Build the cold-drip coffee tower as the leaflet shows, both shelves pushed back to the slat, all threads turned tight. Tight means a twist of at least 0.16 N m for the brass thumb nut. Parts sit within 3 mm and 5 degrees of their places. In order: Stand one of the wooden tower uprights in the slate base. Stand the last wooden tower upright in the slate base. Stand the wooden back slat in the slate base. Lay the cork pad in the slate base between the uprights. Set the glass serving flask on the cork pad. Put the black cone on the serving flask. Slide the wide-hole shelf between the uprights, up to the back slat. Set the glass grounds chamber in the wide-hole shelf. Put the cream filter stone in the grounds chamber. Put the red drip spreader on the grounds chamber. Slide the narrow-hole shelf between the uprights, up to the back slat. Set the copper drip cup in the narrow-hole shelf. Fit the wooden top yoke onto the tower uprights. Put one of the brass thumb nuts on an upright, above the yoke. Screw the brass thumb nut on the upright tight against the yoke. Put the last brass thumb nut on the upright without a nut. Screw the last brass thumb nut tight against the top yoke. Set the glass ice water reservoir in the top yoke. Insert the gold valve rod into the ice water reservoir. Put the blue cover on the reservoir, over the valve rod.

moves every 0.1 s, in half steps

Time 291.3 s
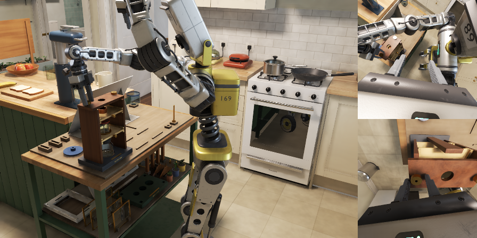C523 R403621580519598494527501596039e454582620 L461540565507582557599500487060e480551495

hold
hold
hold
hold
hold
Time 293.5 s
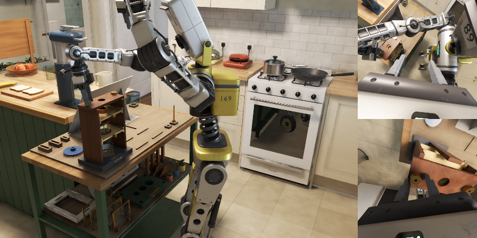C523 R404622580519598499499501600039e455582616 L461540565507582557599500487060e480551495

R500500502500488500500e500506498
hold
R498500502500498500500
hold
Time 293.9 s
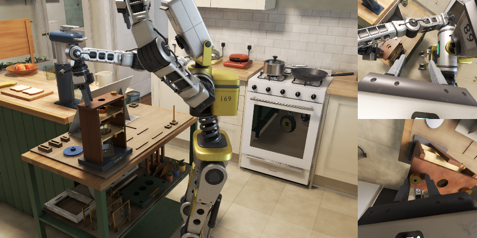C523 R404622581518598500495501600039e455583615 L461540565507582557599500487060e480551495

hold
hold
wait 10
R500500500500492500500
R498500502499456504500
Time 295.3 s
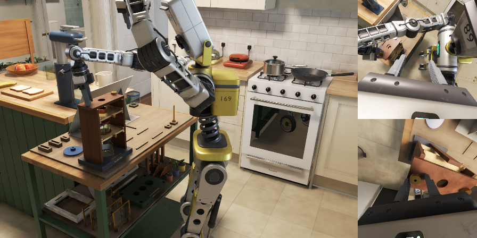C523 R404622581518598500495501600039e456583615 L461540565507582557599500487060e480551495

R496500503499418506500
R494502503499398506500
R494500499499394504500
R492500501497394505500
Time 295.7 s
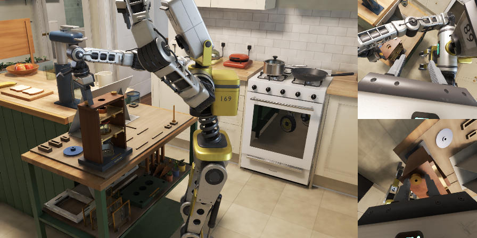C523 R403622581511599509432500573039e455582617 L461540565507582557599500487060e480551495

R494500499494394503500e485490545
R496502501494396503500
R497500496494396501500
R497500496494394499500
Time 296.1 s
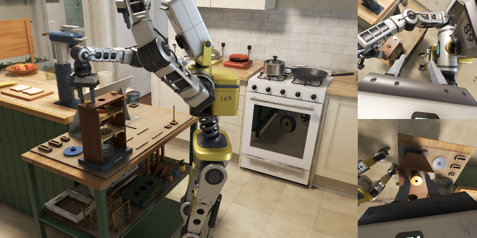C523 R402622581502599510401500515039e451581626 L461540565507582557599500487060e480551495

R497500496494394499500
R500502498493394497500
R501500496493394495500
R502500498495394495500
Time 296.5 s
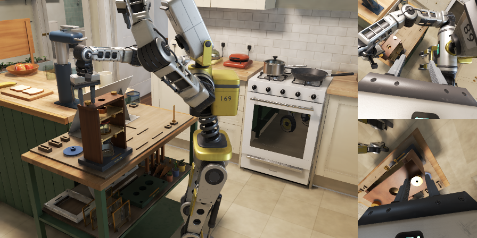C523 R402622580497600504426501433039e450581631 L461540565507582557599500487060e480551495

R502500498495394495500
R502502500497396494500
R502502500497402494479
R502500500499440496500
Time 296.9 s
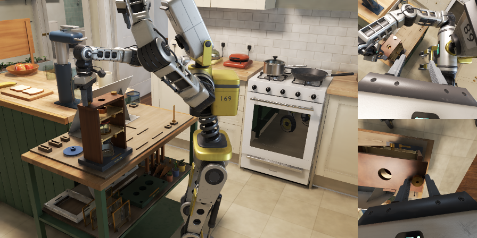C523 R402622580500600500491500400028e449582633 L461540565507582557599500487060e480551495

R500500500500488498500
R500500500500546500500
R500500500500592500500
R500500500500614500500
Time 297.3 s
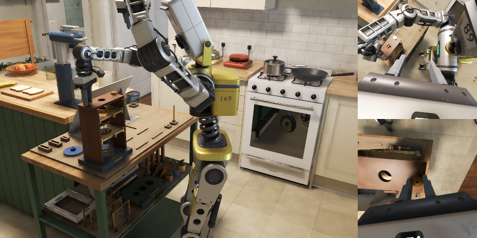C523 R402622580500600500477500403027e449582633 L461540565507582557599500487060e480551495

R500500500500616500500
R500500500500616500500
R500500500500616500500
R500500500500616500500
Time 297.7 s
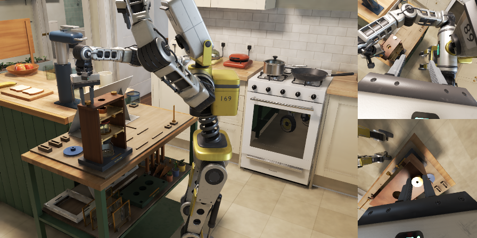C523 R402622580500600499412500453027e449582633 L461540565507582557599500487060e480551495

R500500500500616500500
R500500500500616500500
R500500500500616500500
R500500500500616500500
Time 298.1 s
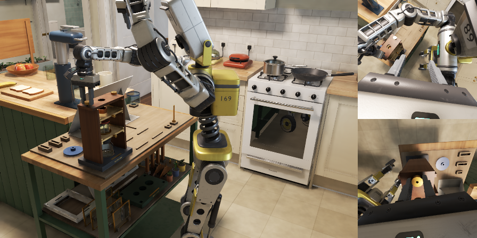C523 R402622580500600499410500544027e449581633 L461540565507582557599500487060e480551495

R500500500500616500500
R500500500500616500500
R500500500500616500500
R500500500500616500500
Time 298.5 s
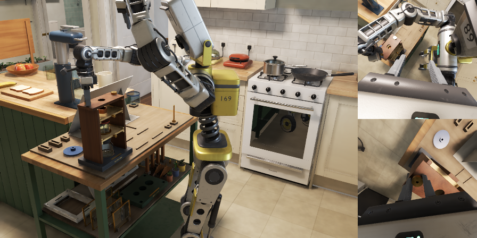C523 R402622580499600500474500597027e449580633 L461540565507582557599500487060e480551495

R500500500500616500500
R500500500500616498500
R500500500500616498500
R500500500500616500500
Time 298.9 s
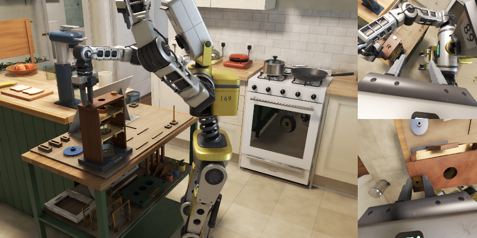C523 R402622580500600500555500583027e450580633 L461540565507582557599500487060e480551495

R500500500500616500500
R500500500500616500500
R500500500500618500500
R500500500500616500500
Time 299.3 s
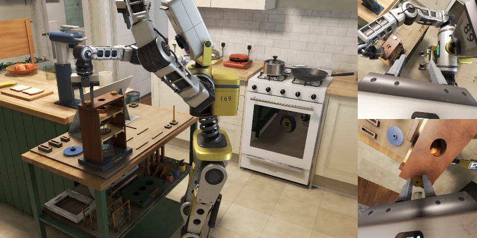C523 R402622580500600500599500513027e450579633 L461540565507582557599500487060e480551495

R500500500500608500500
R500500500500570500500
hold
hold
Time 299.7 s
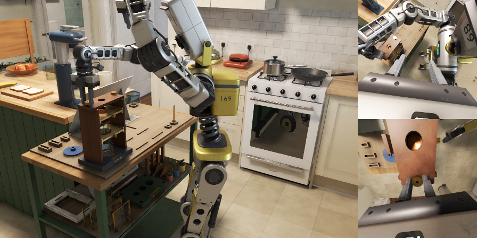C523 R402622580500600500593500462027e450579633 L461540565507582557599500487060e480551495

hold
R500500500500498500510
R500500500500488500509
R500500500500452500500
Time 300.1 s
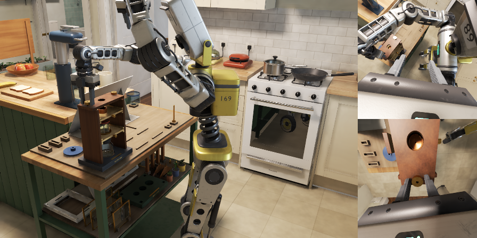C523 R402622580500600500595500469036e450579633 L461540565507582557599500487060e480551495

R500500500500414500500
R500500502500394500500
R500500502502388500500
R500500500502388500500
